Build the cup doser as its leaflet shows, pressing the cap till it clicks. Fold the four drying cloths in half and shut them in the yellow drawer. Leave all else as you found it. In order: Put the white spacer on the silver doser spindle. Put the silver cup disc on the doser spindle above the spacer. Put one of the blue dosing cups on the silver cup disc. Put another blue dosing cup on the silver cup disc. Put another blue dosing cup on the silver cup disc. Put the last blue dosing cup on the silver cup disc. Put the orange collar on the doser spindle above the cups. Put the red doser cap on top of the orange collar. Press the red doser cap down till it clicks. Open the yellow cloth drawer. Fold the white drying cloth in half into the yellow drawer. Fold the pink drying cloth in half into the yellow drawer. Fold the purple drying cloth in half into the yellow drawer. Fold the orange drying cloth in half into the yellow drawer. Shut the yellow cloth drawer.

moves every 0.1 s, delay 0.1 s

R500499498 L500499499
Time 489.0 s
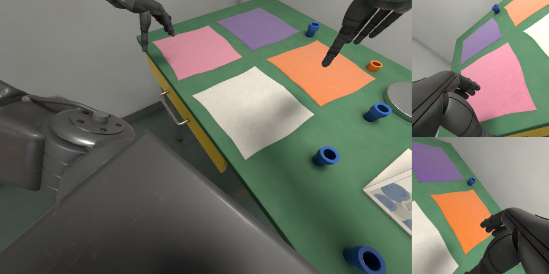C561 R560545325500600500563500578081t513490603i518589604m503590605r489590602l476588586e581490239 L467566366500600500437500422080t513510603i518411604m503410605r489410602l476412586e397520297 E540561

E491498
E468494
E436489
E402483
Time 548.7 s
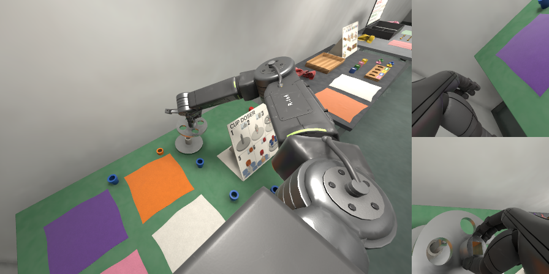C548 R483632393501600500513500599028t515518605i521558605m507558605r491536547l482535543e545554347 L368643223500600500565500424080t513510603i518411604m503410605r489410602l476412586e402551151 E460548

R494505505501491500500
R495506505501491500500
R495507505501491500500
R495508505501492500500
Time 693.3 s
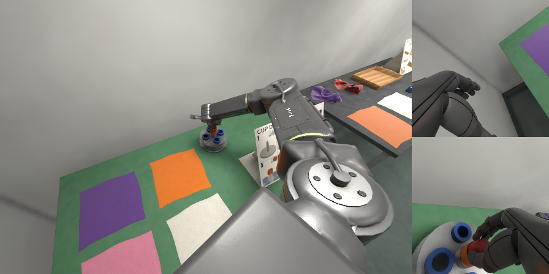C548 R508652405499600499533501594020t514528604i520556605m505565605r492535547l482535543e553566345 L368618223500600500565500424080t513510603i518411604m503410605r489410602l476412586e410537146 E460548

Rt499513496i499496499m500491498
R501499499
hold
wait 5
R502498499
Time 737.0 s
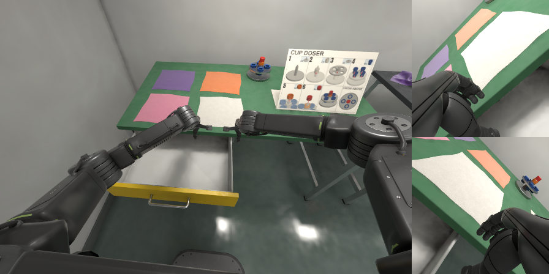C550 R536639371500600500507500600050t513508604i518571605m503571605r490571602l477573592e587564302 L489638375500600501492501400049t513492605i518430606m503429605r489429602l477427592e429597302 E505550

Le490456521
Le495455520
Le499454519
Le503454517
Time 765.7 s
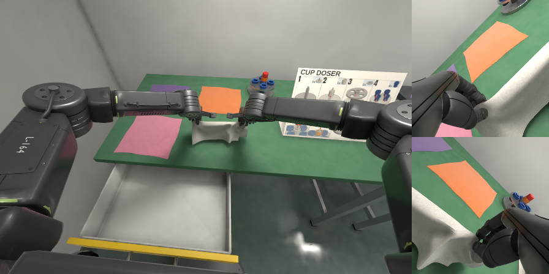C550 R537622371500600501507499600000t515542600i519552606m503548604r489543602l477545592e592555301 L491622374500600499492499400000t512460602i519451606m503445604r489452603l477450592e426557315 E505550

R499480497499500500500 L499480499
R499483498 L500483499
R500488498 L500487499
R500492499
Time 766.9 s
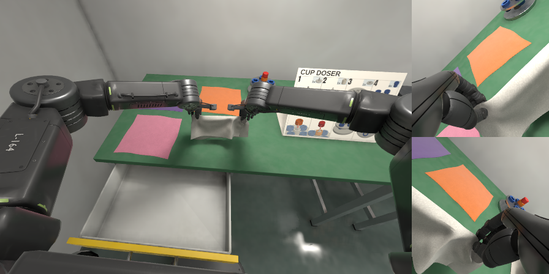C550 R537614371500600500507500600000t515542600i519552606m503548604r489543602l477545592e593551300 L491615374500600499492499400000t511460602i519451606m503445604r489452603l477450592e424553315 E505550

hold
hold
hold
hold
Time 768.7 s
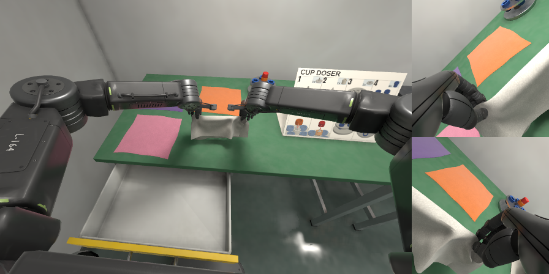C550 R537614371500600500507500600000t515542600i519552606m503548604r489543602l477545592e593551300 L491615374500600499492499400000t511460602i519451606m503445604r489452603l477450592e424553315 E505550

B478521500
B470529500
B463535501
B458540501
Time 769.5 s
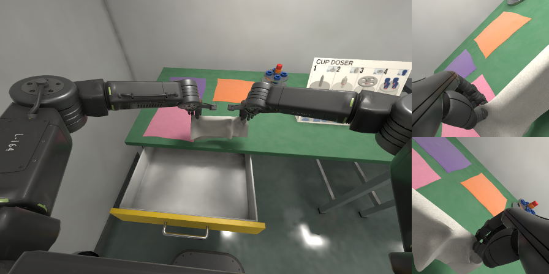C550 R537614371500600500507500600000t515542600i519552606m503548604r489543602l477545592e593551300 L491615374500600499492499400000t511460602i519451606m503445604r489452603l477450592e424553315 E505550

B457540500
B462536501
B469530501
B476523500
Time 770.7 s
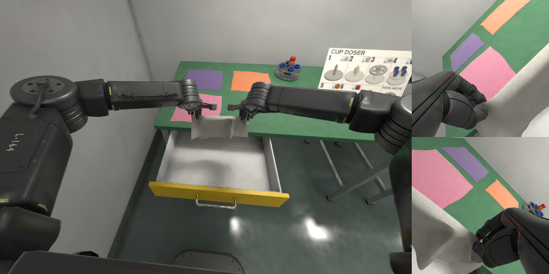C550 R537614371500600500507500600000t515542600i519552606m503548604r489543602l477545592e592551300 L491615374500600499492499400000t511460602i519451606m503445604r489452603l477450592e424553314 E505550

hold
hold
hold
hold
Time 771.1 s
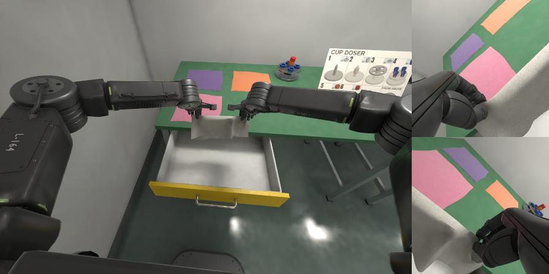C550 R537614371500600500507500600000t515542600i519552606m503548604r489543602l477545592e593551300 L491615374500600499492499400000t511460602i519451606m503445604r489452603l477450592e424553315 E505550

hold
hold
hold
hold
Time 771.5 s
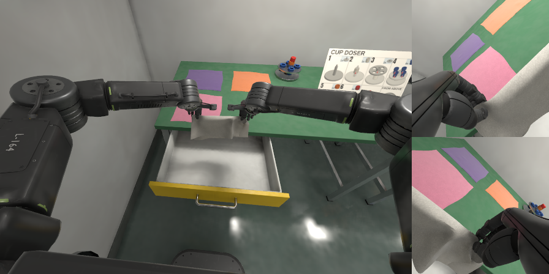C550 R537614371500600500507500600000t515542600i519552606m503548604r489543602l477545592e593551300 L491615374500600499492499400000t511460602i519451606m503445604r489452603l477450592e424553315 E505550

hold
hold
hold
hold
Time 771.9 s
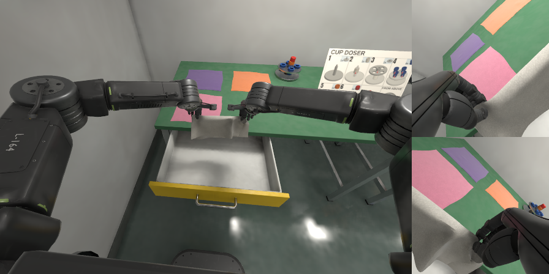C550 R537614371500600500507500600000t515542600i519552606m503548604r489543602l477545592e593551300 L491615374500600499492499400000t511460602i519451606m503445604r489452603l477450592e424553315 E505550

hold
hold
hold
hold
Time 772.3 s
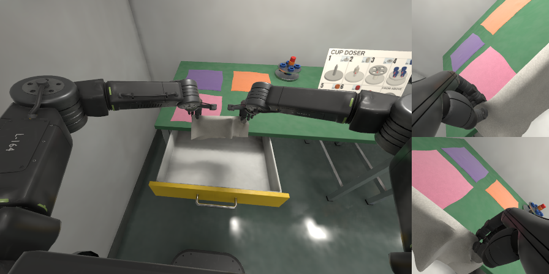C550 R537614371500600500507500600000t515542600i519552606m503548604r489543602l477545592e593551300 L491615374500600499492499400000t511460602i519451606m503445604r489452603l477450592e424553315 E505550

hold
R499500494 L499500494
R499502488 L499502488
R499505480 L498505481
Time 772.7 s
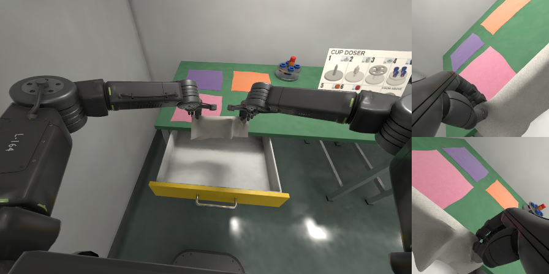C550 R537614370500600500507500600000t515542600i519552606m503548604r489543602l477545592e593551300 L491615373500600499492499400000t511460602i519451606m503445604r489452603l477450592e424553315 E505550

R498508475 L498508474
R497511470 L497511470
R497514468 L497513467
R497516467 L497516467e490506496
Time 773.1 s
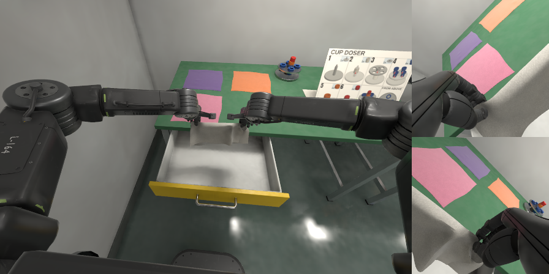C550 R536617362500600500507500600000t515542600i519552606m503548604r489543602l477545592e596552298 L491618365500600500492500400000t511460602i519451606m503445604r489452603l477450592e421554314 E505550

R497518467 L497517467500500500500
R497519468 L497518469
R497520470 L497520470
R497521472500501500500 L497521472
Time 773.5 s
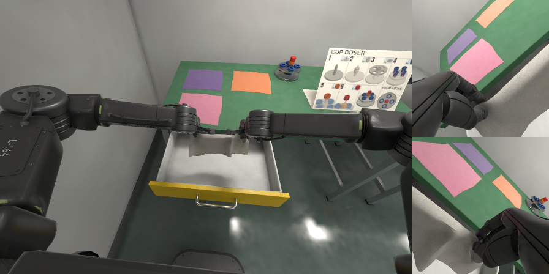C550 R535623352500600500507500600000t515542600i519552606m503548604r489543602l477545592e599555296 L490623355500600500492500400000t511460602i519451606m503445604r489452603l477450592e418556312 E505550

R498523473 L498523473
R498524473 L498524473
R498526472 L498526473e500514498
R497528474 L498528474
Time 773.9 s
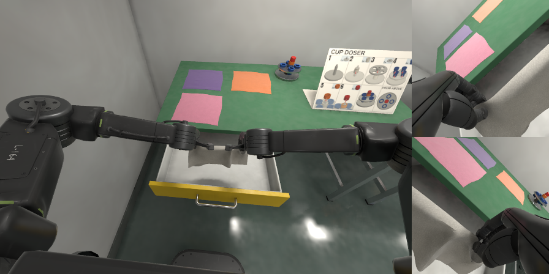C550 R535631343500600500508500600000t515542600i519552606m503548604r489543602l477545592e600559295 L489631346500600500492500400000t511460602i519451606m503445604r489452603l477450592e416561311 E505550

R497530476 L498530477
R498532482 L498531482
R499532488 L499532489
R500533496 L500533498
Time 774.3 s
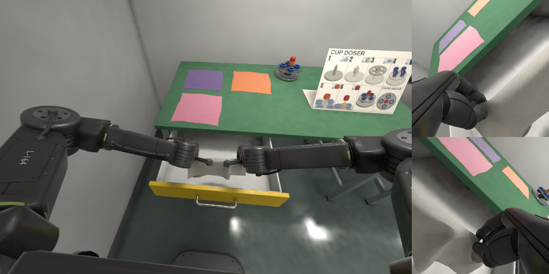C550 R534641336500600500508500600000t515542600i519552606m503548604r489543602l477545592e600566295 L489642340500600500492500400000t511460602i519451606m503445604r489452603l477450592e417567310 E505550

R501534504 L500534505e509518499
R501533510 L500533510e510516500
R501532514 L501531514e512514501
R501529518 L501528518e513514501
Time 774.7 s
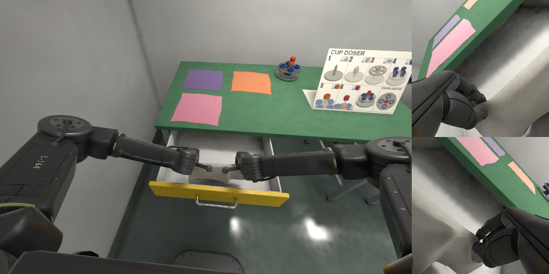C550 R534651337500600500508500600000t515542600i519552606m503548604r489543602l477545592e597572295 L489652341500600499492499400000t511460602i519451606m503445604r489452603l477450592e419574310 E505550

R502527521 L502527522e514513501
R502526523 L502525524e515513501
R502525525 L502525525e517513501
R503524526 L502524525e518513501
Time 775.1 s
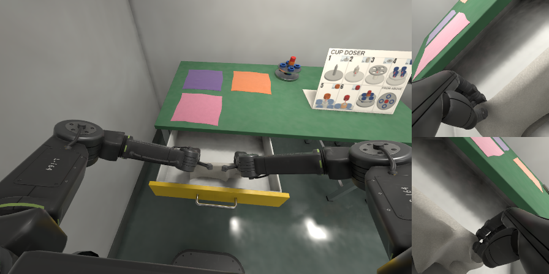C550 R535662345500600500508500600000t515542600i519552606m503548604r489543602l477545592e593577296 L490662349500600499492499400000t511460602i519451606m503445604r489453603l477450592e424578310 E505550

R502524526 L502524526e519513500
R502523526 L502523526e521513500
R502522527 L502522527e523513500
R503519529 L502520528e524512500
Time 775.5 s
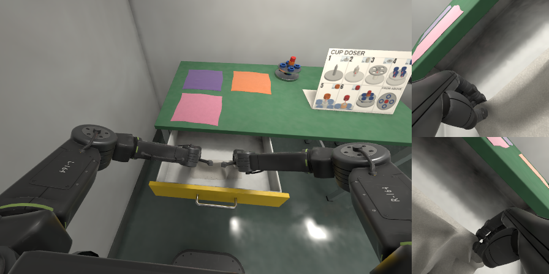C550 R536671354500600499508501600000t515542600i519552606m503548604r489543602l477545592e587581297 L490670358500600499492499400000t511460602i519451606m503445604r489453603l477450592e430582310 E505550

R503517529 L502517529e525511500
R503513529 L503513529e527510500
R502510528 L503510527
R502507523 L502506523
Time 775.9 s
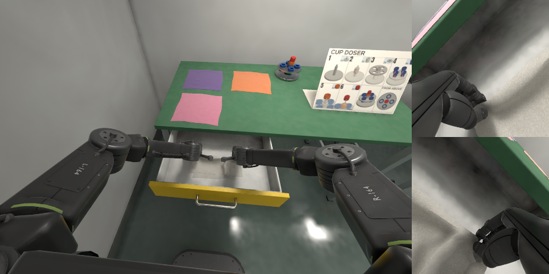C550 R537676364500600499508501600000t515542600i519552606m503548604r489543602l477545592e579585299 L491676367500600499492499400000t511460602i519451606m503445604r489453603l477450592e438586311 E505550

R502504518 L502503518
R501501511 L501501511
hold
hold
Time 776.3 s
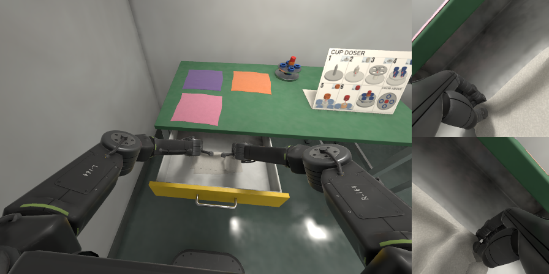C550 R537678369500600500508500600000t515542600i519552606m503548604r489543602l477545592e573587300 L491678373500600499492499400000t511460602i519451606m503445604r489453603l477450592e444588310 E505550

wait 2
Rt503522485i498476489m501493496r500502500l499502500 Lt503488494i498512495r500498500l500499500
Rt500505497i499489496m501501499r500509501l499506500 Lt502502500i499502498m500497501r500493500l500493501
Rt498482504i499505499m500511501r500515500l499515500 Lt502519502i499490499m500493501r500486500l500489501
Rt498473505i500511499m500514501r500517500l500515500 Lt502524503i500486500m500493502r500490500l499487500
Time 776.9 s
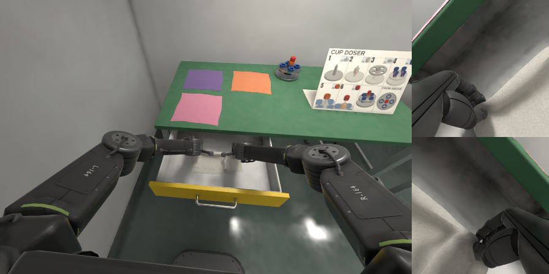C550 R537678370500600500508500600000t515542600i518553606m503549604r489546602l476547592e573587300 L491678373500600500492500400000t511460602i518451606m503444604r489450603l477448592e444588310 E505550

Rt498471504i499513500m500513501 Lt501522502i500486500m500495501r500491499l501492499
Rt499485501i500508500m500506500l501507499 Lt500511500i500493500l501495499
Rt500496500i500502500 Lt500503500i500498500r500497500
Rt500501500 Ll500499500
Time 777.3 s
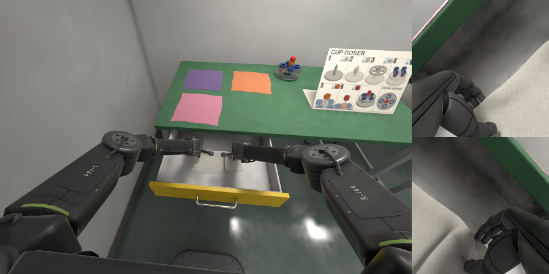C550 R537678370500600500508500600037t512514604i517564605m503564605r489563602l476563592e573587300 L491678373500600500492500400035t513484604i518437605m503437605r489437602l477436592e444588310 E505550

R500498498i500499500l500501500 L500497498
R500494498 L499494498
R500490497 L499490497
R500486497 L499486496
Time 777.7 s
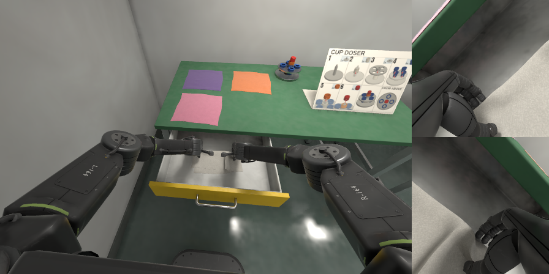C550 R537678370500600500508500600036t513515604i518563605m503564605r489563602l477565591e573587300 L491678373500600500492500400035t513484605i518437605m503437605r489436602l477435592e444588310 E505550

R499484496 L499484496501500499500
R499482496 L499482496
R500483497500499500500 L499483496
R499485497 L499485497
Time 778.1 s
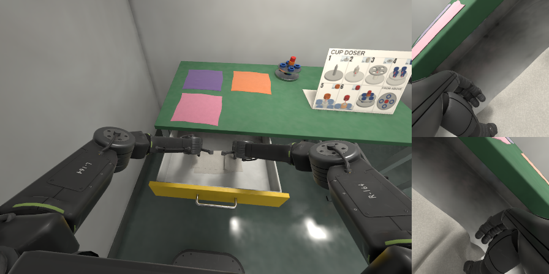C550 R537674369500600500508500600036t513515604i518563605m503564605r489563602l477565591e577584301 L491674373500600500492500400035t513484605i518437605m503437605r489436602l477435592e440585311 E505550

R500489498 L500489498
hold
hold
hold
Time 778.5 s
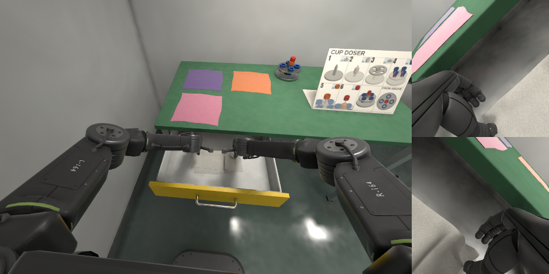C550 R537669369500600500507500600036t513515604i518563605m503564605r489563602l477565591e579581301 L491669372501600501492501400035t513484605i518437605m503437605r489436602l477435592e437583312 E505550

hold
R498503495 L499503495e503500501
R496507491 L498507492
R493513486 L496512488
R491516483 L495516486500500501500
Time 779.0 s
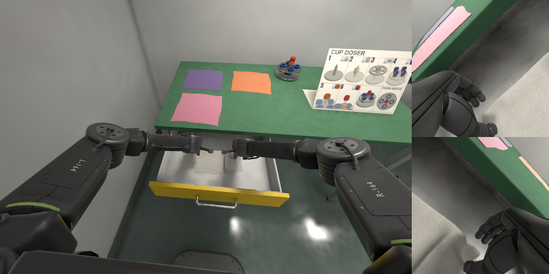C550 R536670368500600500507500600036t513515604i518563605m503564605r489563602l477565591e579581301 L491670371501600500492500400035t513484605i518437605m503437605r489436602l477435592e437582312 E505550

R490518481500501500500 L494518484
R491519481 L495519483
R492516483 L496516484
R493514486 L497513487
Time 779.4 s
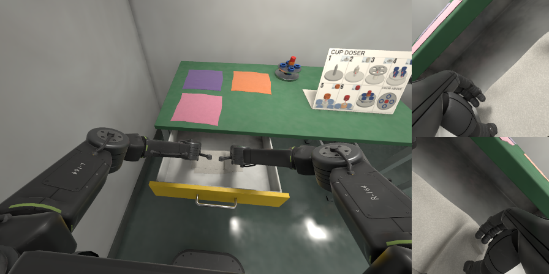C550 R533676362500600500508500600036t513515604i518563605m503564605r489563602l477565591e578586299 L489676367500600500492500400035t513484605i518437605m503437605r489436602l477435592e436586310 E505550

R496508491 L498508491
hold
L499501498
hold
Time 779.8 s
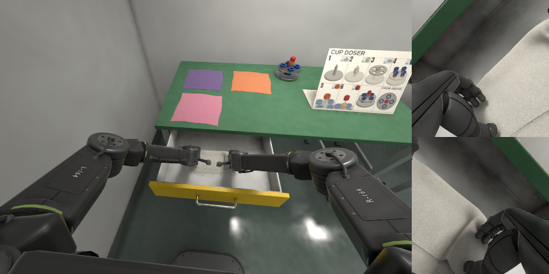C550 R532679359500600500508500600036t513515604i518563605m503564605r489563602l477565591e577588299 L489679363500600500492500400035t513484605i518437605m503437605r489436602l477435592e436588309 E505550

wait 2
R500500499 L500500499
hold
R500501498
L500500499
R500501499 L500501499
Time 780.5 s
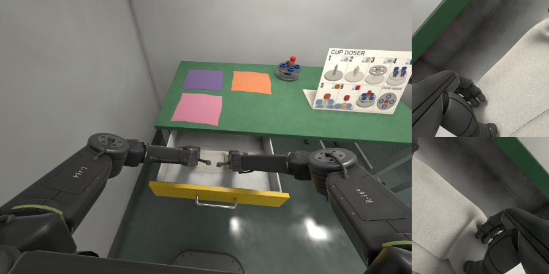C550 R532680359500600500508500600036t513515604i518563605m503564605r489563602l477565591e577588298 L489680363500600500492500400035t513484605i518437605m503437605r489436602l477435592e436589309 E505550

hold
hold
R500500499 L500500499
R500501499 L500501499
hold
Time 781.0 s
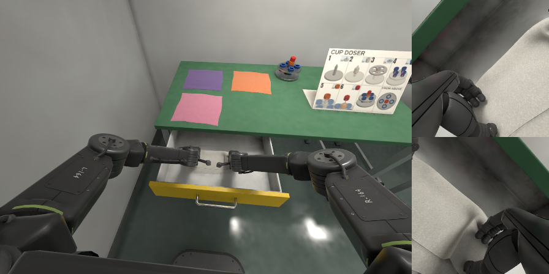C550 R532680359500600500508500600036t513515604i518563605m503564605r489563602l477565591e576589298 L489680363500600500492500400035t513484605i518437605m503437605r489436602l477435592e436589309 E505550

R500501499
L500500499
hold
hold
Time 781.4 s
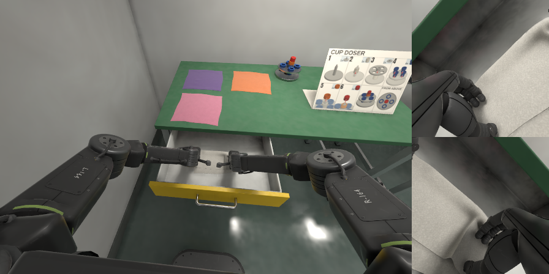C550 R532681359500600500508500600036t513515604i518563605m503563605r489563602l477565591e576589298 L489681363500600500492500400035t513484605i518437605m503437605r489436602l477435592e436589309 E505550

hold
hold
Rm500500501 L499500499
R500500499
hold
L500500499
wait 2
L500500499
Rm500500499 L500500498t499500500
R501500499
R503500499 L500500497m501500500
R505500498 L501500495t500501500
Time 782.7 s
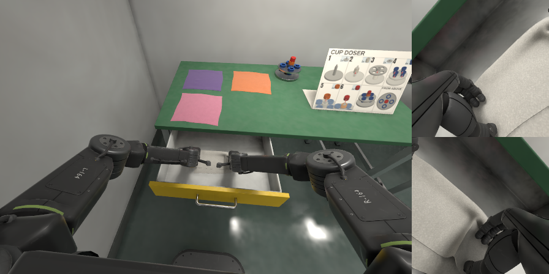C550 R532681359500600500508500600035t513515604i518563605m503563605r489563602l477565591e576589298 L489681363500600500492500400035t513484605i518437605m503437605r489436602l477435592e436590309 E505550

R507500498t500501500 L501500494
R508500498 L502500493
R509500498 L502500493
R510500499t499500500 L502500493
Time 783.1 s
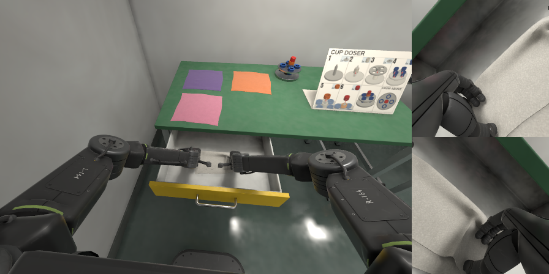C550 R534681358500600500508500600034t513516604i518563605m503563605r489563602l477565591e577589298 L489681362500600500492500400035t513484605i518437605m504437605r489436602l477435592e436590308 E505550

R510500499 L501500493m499500500
R510500499 L501500493
R509500498 L501500493499500500500t499501500
R509500498t498499500 L501500494
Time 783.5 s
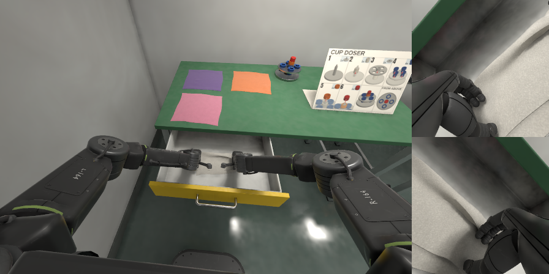C550 R537681358500600500508500600034t514516604i518563605m503563605r489563602l477565591e580589297 L490681360500600500492500400035t513484605i518437605m503437605r489436602l477435592e435590308 E505550

R507500498m500501501 L501500495
R506500499 L501500496
Rt498499500 L500500497t499501500
R502500499
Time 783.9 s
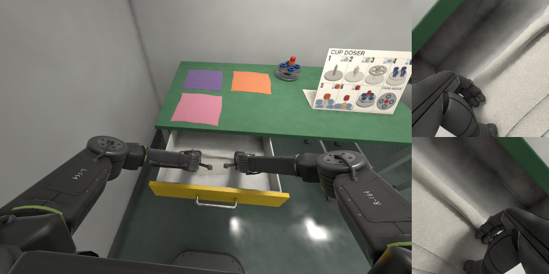C550 R539681358500600500508500600035t513516604i518563605m503563605r489563602l477565591e581588297 L490681358500600500492500400035t513485605i518437605m503437605r489436602l477435592e435590308 E505550

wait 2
Li500501500
hold
R500499499 L500499499
R500494499 L500494499
R500487499 L500487500m501500501
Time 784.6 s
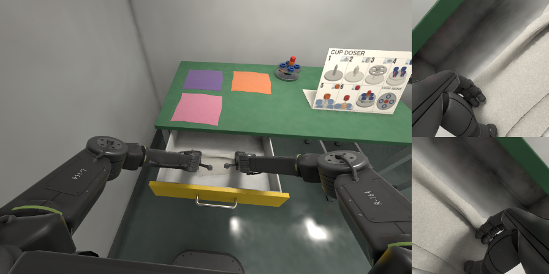C550 R540681358500600500508500600035t512516604i518563605m504563605r489563602l477565591e582588297 L490681358500600500492500400035t512485604i518437605m503437605r489436602l477435592e435590308 E505550

R500479499 L500478501t500499500
R500472499500499500500t501500500 L500472502
R500469499 L500469502m500500499
R500468499 L501468502m499500499e492480507
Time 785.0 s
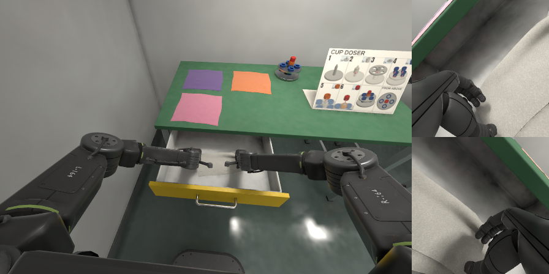C550 R540675358500600500508500600036t512515604i518563605m503564606r489563602l477565591e585585297 L490675358500600500492500400035t512485605i518437605m504437606r489436602l477435592e432587309 E505550

R499471499 L501471502e493482506
R500476499 L500476502i500499500e495485505
R500485499 L500485501e498491503
Le499495501
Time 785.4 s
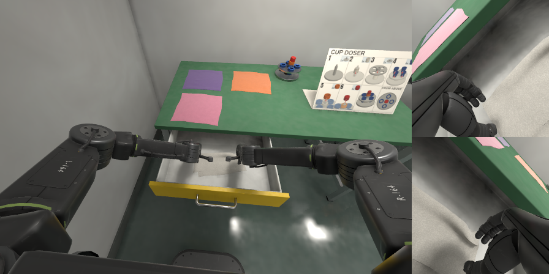C550 R540666358500600500507500600036t512515604i518563605m503564606r489563602l477565591e589579298 L490666359500600500492500400035t512484604i518437605m503437605r489436602l477435592e429581311 E505550

hold
hold
hold
R500501499 L501501498501500499500t500506500i500495500m500494500r500494500l500495500
R500504499501500500500 L502504497502500499500t500511500i500489500m500489500r500489500l500490500
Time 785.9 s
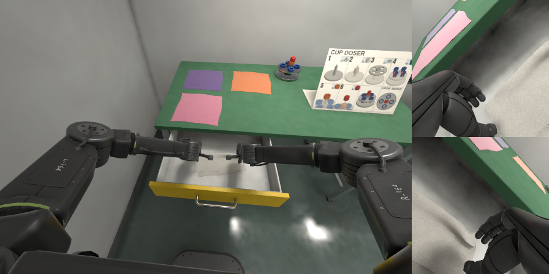C550 R540664358500600500507500600036t512515604i518563605m503564606r489563602l477565591e589577298 L490664360500600499492499400035t512485605i518436605m503436605r489436602l477434592e429580311 E505550

R500508499502500500500 L503507496503500499500t500516500i500485500m500485500r500485500l500488498
R500511499503500500500 L504510495503500500500t500513500i500488500m500488500r500488500l500491498
R500513499504500500500 L505513494503500500500l500494498
R501515499504500500500 L506516493504500500500
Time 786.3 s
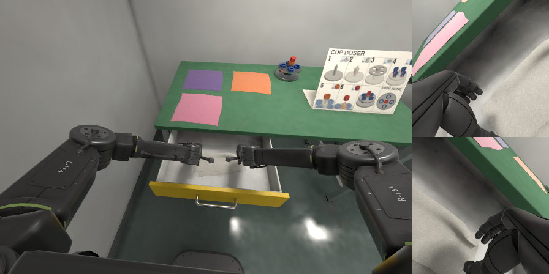C550 R540667358500600502507498600036t512515604i518563605m503564606r489563602l477565591e589579297 L491666359501600502492502400065t512499605i518421606m503422605r489421603l477423591e429582310 E505550

R500517498504500500500 L506516493504500500500
R499517498504500500500e492511499 L507517492504500499500
R496519496504500500500e481498511 L506517493504500499500
R499517498504501499500e469483522 L507517493504500499500e511514496
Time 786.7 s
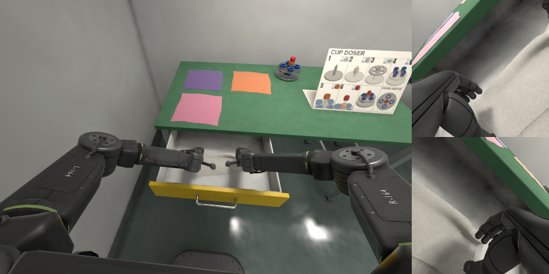C550 R540672358500600506507494600036t512515604i518563605m503564606r489563602l477565591e587584296 L493672357500600506492506400070t512503605i518419606m503419605r489419602l477420590e432587309 E505550

R500515497e459474528 L506515493504500500500e511512496
R504511499502501499500e456472526 L505514494504500500500e511511495
R504506500e467480517 L504511494504500500500
R504501501501500499500e480489509 L503509495
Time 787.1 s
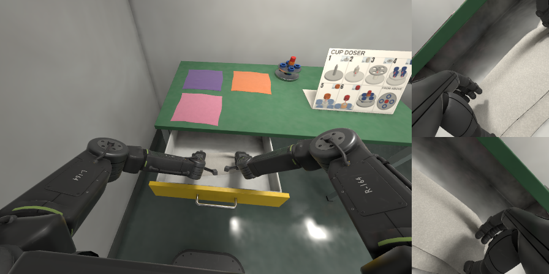C550 R540678357500600510508490599036t512515604i518563605m503564606r489563602l477565591e576577303 L496678355501599511492511401070t512503605i518419606m503419605r489419602l477420590e435591307 E505550

L502505497
hold
hold
hold
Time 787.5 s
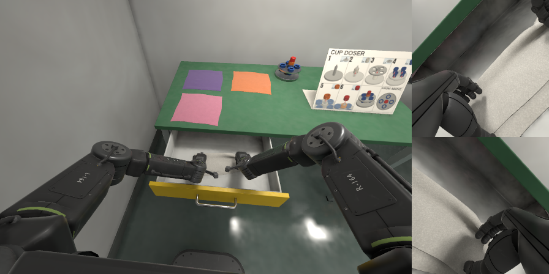C550 R540679358501599510508490599036t512515604i518563605m503564606r489563602l477565591e572575306 L496680355501599513492513401070t512503605i518419606m503419605r489419602l477420590e436594306 E505550

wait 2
L500501499
L500502499
L500502499
L500502499
